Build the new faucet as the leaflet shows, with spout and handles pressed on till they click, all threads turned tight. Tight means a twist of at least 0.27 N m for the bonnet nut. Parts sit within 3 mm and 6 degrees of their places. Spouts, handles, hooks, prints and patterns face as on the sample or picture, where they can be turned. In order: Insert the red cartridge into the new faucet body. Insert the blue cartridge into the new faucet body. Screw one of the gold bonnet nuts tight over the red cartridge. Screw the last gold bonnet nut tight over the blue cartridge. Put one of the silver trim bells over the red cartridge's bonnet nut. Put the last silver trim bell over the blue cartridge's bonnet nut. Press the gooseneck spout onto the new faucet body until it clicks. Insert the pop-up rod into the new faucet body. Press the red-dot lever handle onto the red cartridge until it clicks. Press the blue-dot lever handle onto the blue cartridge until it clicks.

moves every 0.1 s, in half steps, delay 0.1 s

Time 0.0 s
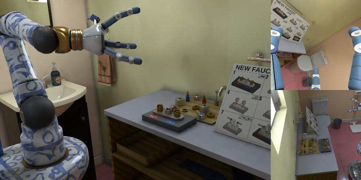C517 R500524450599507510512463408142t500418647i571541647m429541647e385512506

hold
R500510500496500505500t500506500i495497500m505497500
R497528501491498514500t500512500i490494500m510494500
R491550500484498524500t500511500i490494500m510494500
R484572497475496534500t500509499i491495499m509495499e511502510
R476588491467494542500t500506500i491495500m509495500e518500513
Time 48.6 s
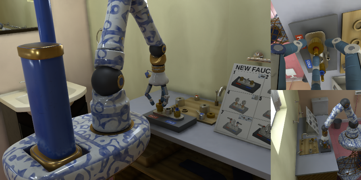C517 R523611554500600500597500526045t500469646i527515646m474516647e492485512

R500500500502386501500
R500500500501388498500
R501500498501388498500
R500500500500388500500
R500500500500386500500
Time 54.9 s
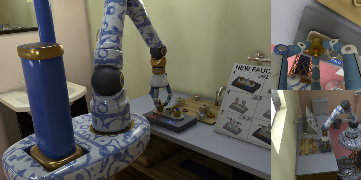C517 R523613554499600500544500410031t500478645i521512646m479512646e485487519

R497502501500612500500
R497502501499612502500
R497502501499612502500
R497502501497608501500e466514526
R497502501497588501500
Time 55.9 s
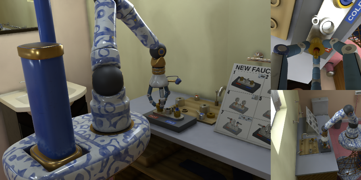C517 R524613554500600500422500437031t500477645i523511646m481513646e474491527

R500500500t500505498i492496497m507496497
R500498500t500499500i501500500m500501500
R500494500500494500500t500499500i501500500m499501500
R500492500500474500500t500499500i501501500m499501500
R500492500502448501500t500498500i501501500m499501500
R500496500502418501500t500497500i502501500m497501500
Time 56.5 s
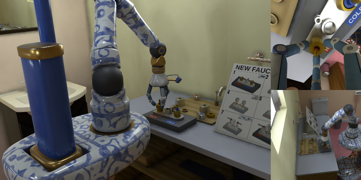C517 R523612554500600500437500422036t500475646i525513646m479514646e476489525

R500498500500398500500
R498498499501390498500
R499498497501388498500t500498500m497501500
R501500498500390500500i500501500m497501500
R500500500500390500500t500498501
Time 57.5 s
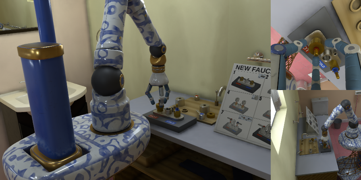C517 R523612554499600499599500483045t500470647i527515647m473515647e488486516

R501500498502390501500
R500500500502388501500
R500498500500386500500
R500498500500386500500
R500500500500388500500
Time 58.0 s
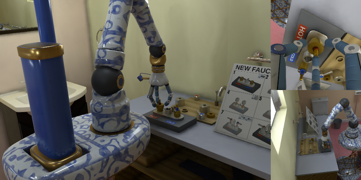C517 R523612554500600499562501578045t500470647i527515647m473515647e494485512

R501500498500390500500
R500500500500388500500
R500500500500388500500
R500500500500388500500
R500500500500388500500
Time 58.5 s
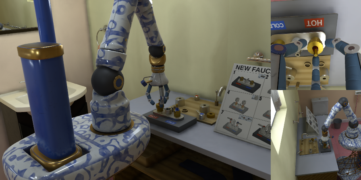C517 R523612554500600499462501593045t500469647i527515647m473515647e499485509

R501500498500390500500
R501500498500388500500
R500500500500388500500
R502500501500388500500
R502500501500388500500
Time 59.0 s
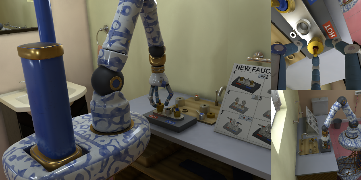C517 R523612554500600500401500512045t500469647i527515647m473515647e505486505

R501502498500388500500
R499504497500392500500
R500506500500412500500
R500506500500440500500
R500504500500468500500
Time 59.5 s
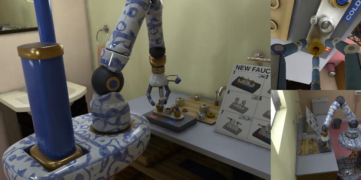C517 R523613554500600500427500432045t500469647i527515647m473515647e511488502

hold
hold
hold
Rt500505500i496498500m504498500
hold
Rt500505500i496498500m504498500
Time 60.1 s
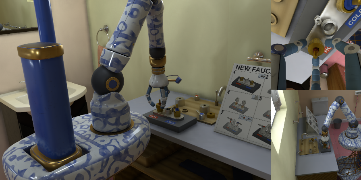C517 R523613554500600500430500429039t500473647i524514647m476514647e512488502

Rt500505500i496498500m504497500
Rt500501500i496498500m504497500
Ri499500500m502499500
Rt500509497i490494496m510494496
Rt500518493i481489490m519489490
Rt500523489i473484484m527485484
Ri474485484m526485484
R500498500500514500500
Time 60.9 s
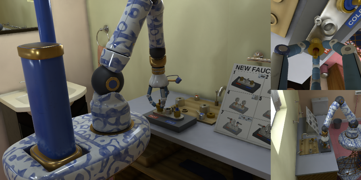C517 R523613554500600500430500429031t500477646i521512646m480512646e512488502

R500500500500538500500i475485485
R500500500500566500500
R500500500500590500500
R499500502500604500500
R499500502500610500500
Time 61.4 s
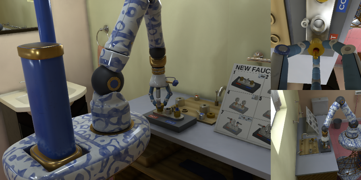C517 R523614554500600500401500488031t500477646i521512646m480513646e507487505

R499500502500608500500m524483485
R499500502500610500500
R499500502500610500500
R499500502500610500500
R501500503500608500500
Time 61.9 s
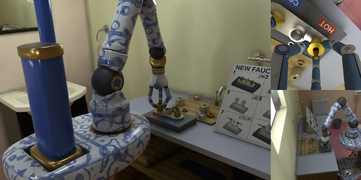C517 R523614554500600499447501585031t500476646i521511646m480512646e501486509

R501500503500608500500e474500518
R500500500500610500500
R499500502500610500500
R499500502500610500500
R500500500500610500500
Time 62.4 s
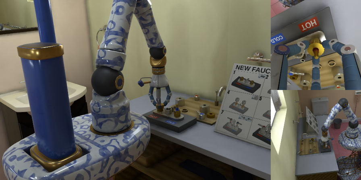C517 R523614553500600499536501593031t500476646i521511646m480512646e495486513

R500502500500610500500
R500502500500610500500
R499500502498608499500
R499502502498608499500
R497502501500610500500
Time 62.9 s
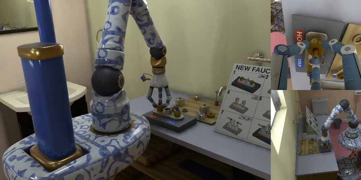C517 R524614553500600498599501516031t500476646i520512646m479512646e490487517

R497500501500610500500
R497502501500608500500
R497502501500608500500
R497502501500610500500
R497502501499610502500i475486486m524483485
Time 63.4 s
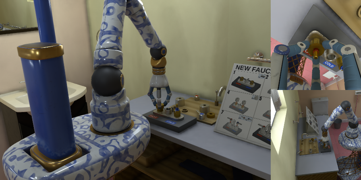C517 R524614553499600500565500424031t500477646i520512646m480512646e484488520

R497502501499600502500
R497502501498584499500
R497502501498564499500e476508517
R497502501500546500500
R497502501500530500500
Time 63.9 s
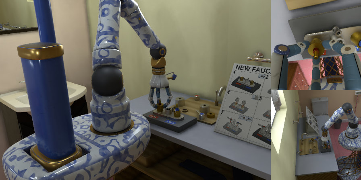C517 R524614553500600500499500400031t500477646i521512646m480512646e479489524

hold
R497502501499502502500
hold
hold
R499500502t500511496i486493494m512490494
R500498500t500499500i499500500m501500500
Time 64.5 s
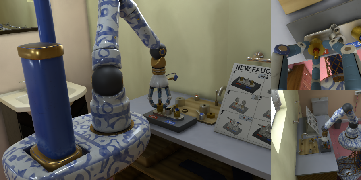C517 R524614553499600500492500400031t500477646i521512646m480512646e479489524

R500496500i501500500m499500500
R500494500500496500500t500499500i501500500m499500500
R500492500500474500500t500499500i501501500m499500500
R500492500500444500500t500498499i501501499m498501499
R500496500501416498500t500495500i504502500m496502500
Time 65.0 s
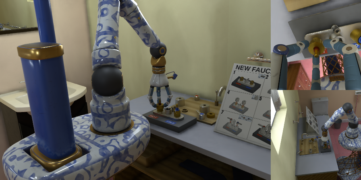C517 R523612554499600499514500401037t500474646i524513647m477514647e480488522

R500500500503396499500t500495500i503502500m496502500
R500504500500386500500
R500508500500388500500
R500510500500410500500
R500510500500438500500
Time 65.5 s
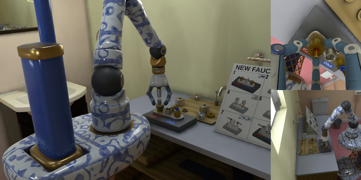C517 R523614554500600499589500455045t500469646i527515647m474516647e486487519

R500506500500468500500
R500502500500490500500
hold
hold
Rt500504500i496498500m504497500
hold
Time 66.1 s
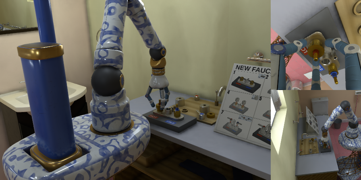C517 R523615554500600499595500469044t500470646i526515647m474515647e487487519

Rt500504500i496498500m504497500
Rt500504500i496497500m505497500
Rt500504500i496498500m500500499
Rt500504500i496497500m500500499
Rt500504498i494497497m508496497
Rt500510496i486492493m517490493
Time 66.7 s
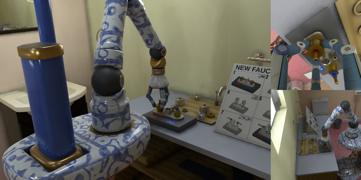C517 R524615554500600499595500469032t500476646i520512646m478513646e487487519

Rt500514493i481489489m523487489
Rm521488490
R498500499i482490491
R498502499
R500502500500508500500t500515493i480488489m523487488
R500502500500522500500t500517492i477487487m525485486
R500504500500532500500t500519491i475486485m527483484
R500504500500534500500i474487485
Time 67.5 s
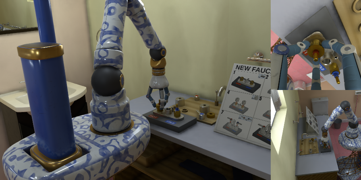C517 R523615554500600499591500459031t500477645i521510646m480514646e486488520

R500502500502532501500i473489485m524482485
R499502502502532501500m524481485
R499502502500530500500
R499502502500526500500
R502502501500524500500t500519491i471490485m523479485
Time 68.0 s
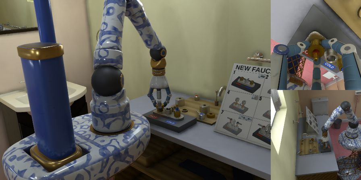C517 R523615553500600500576500435031t500477645i522509646m481515646e485488521

R502502501500524500500
R499502502500522500500i471492485m522479485
R499502502500516500500
R502504501500512500500
R502502501500510500500i470493484m521477485
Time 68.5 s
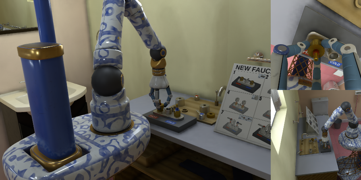C517 R524615553500600499564500423031t500477645i522509646m481515646e484488522

R499502502500510500500
R500500500500498500500
hold
hold
hold
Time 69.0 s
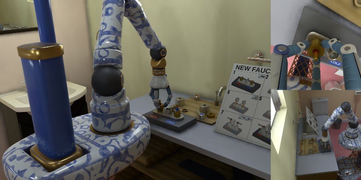C517 R524615553500600499564500423031t500477645i521510646m480514646e484488522

Ri470494484m521477485
R500500500500498500500t500513494i481493491m516487491
R500500500500486500500t500503499i495499499m504496499
R500500500500476500500t500499500i501500500m499500500
R500500500500476500500t500499500i501500500m499501500
R500500500500480500500t500499500i501500500m499501500
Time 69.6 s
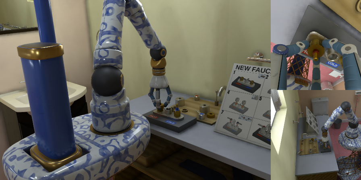C517 R524615553500600499574500433035t500475646i523511646m478514646e485488521

R500500500500488500500t500498500i502500500m499502500
Rt500496500i503501500m498502500
Ri503501499
Rt500498500i502502500m498501500
R500494500t500497500i503503500m496501500
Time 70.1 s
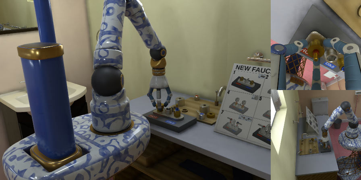C517 R524615553500600499578500437042t500471646i526512646m476516647e485488521

R500480500t500492501i507506501m491503500
R500468500t500491501i507506501
R500462500
R504460500t500497500m497501500
R515464501500496500500
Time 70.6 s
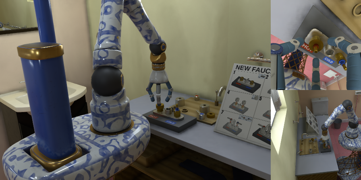C517 R524607554500600499578500437060t500462647i533519647m467519647e483485515

R533472505500490500500
R565484509500484500500
R592498512500476500500
R607510513500468500500
R615518515500464500500
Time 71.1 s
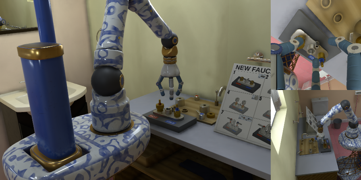C517 R543604556499600499588500453061t500461647i533519647m466519647e492489520

R613524514503462499500
R611528513503464499500
R605530512501468498500
R594532511501474498500
R569530508503482499500
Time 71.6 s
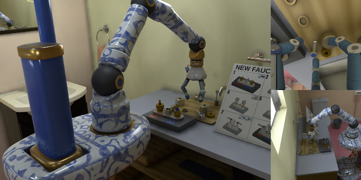C517 R572612559499600499598501482061t500461647i533519647m466519647e513503527

R542524505503490499500
R517512501
R504502502
hold
hold
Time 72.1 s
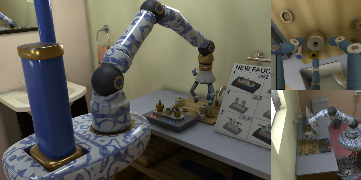C517 R577615560499600500599501487061t500461647i533519647m466519647e517507528

R498512499500500496500t500501500i499499500m501500500
R498524499t500506498i491495497m508496498
R500526500t500502500i498499500m502499500
R499526502t500506499i492496498m508495498
R497520505t500499501i503502501m498501501
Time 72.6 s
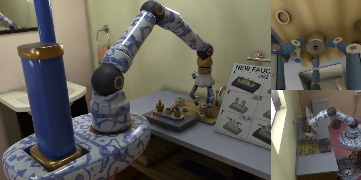C517 R577620560501600499599499487051t500465646i528516646m471517646e518509530

R496510509
R493504514
R491502520
R489500523
R491500524
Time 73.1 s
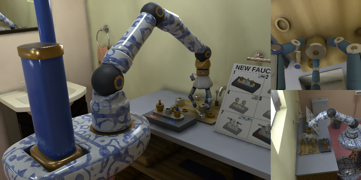C517 R575622565501600499599499487056t500464647i531518647m469518647e517511532

R492500521
R491500518
R494498513
hold
hold
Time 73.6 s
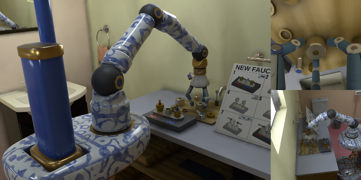C517 R574622569501600499599499487056t500464647i531518647m469518647e516512534

hold
R502496496t500503499i497498499m503498499
R503488493t500510497i488493496m512493496
R502476492500498500500t500503499i496498499m504498499
R502464492500492500500t500510497i488493496m512493496
R507454477500472500500t500496502i505503502m495503502
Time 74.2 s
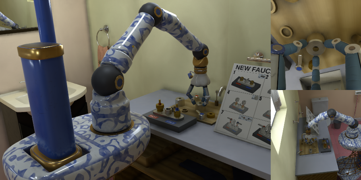C517 R574618567501600500599499488041t500470645i524514645m476514645e515509531

R514448456500450500500
R519452441500430500500
R519464436500420500500
R518486440498426499500
R515508450498436499500
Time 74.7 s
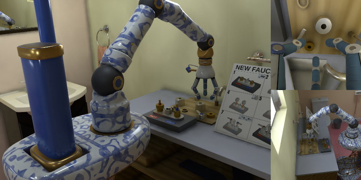C517 R578607554501600501590499543050t500467647i528516646m471517646e518500518

R514534462499438502500
R511554472499438502500
R506558483500448500500
R501548494500464500500
R499528497500480500500
